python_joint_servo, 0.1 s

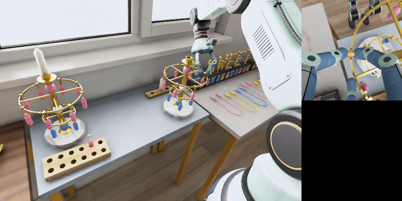R joints 27 47 63 -2 97 -70, 420 -240 206, -54 18 -82, 66 70 -28, 42, tips 0 -15 146, 11 6 146, -51 30 147. Torso joints 270. Base. Camera -16 363 574, 63 -46 -62, -54 -84 7
arm.servo_j([0.466, 0.825, 1.107, -0.027, 1.688, -1.216])
arm.gripper.move(0.042)
arm.move_thumb(0.000, -0.015, 0.146)
arm.move_index(0.011, 0.006, 0.146)
arm.move_middle(-0.051, 0.030, 0.147)
torso.move(0.270)
base.move(0.000, 0.000, 0.000)

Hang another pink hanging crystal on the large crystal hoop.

arm.gripper.move(0.046)
arm.move_thumb(0.000, -0.019, 0.146)
arm.move_index(0.014, 0.007, 0.146)
